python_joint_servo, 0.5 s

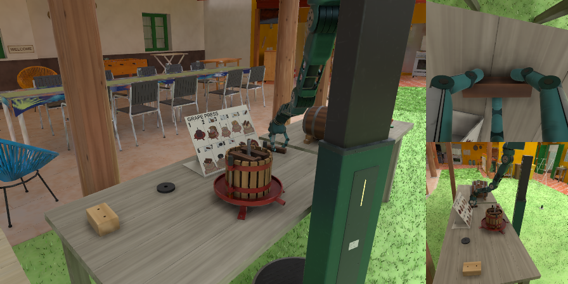R joints 22 21 50 24 -32 140, 521 -166 28, 4 -8 -100, -100 -1 -4, 52, tips 0 -34 153, 30 17 152, -30 17 152. Torso joints 806. Base. Camera -746 808 619, 86 -39 -34, -42 -91 -1
arm.servo_j([0.392, 0.363, 0.876, 0.410, -0.557, 2.436])
arm.gripper.move(0.052)
arm.move_thumb(0.000, -0.034, 0.153)
arm.move_index(0.030, 0.017, 0.152)
arm.move_middle(-0.030, 0.017, 0.152)
torso.move(0.806)
base.move(0.000, 0.000, 0.000)

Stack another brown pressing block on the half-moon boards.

arm.servo_j([0.392, 0.366, 0.862, 0.420, -0.545, 2.425])
arm.gripper.move(0.034)
arm.move_thumb(0.000, -0.023, 0.153)
arm.move_index(0.022, 0.013, 0.152)
arm.move_middle(-0.022, 0.013, 0.152)
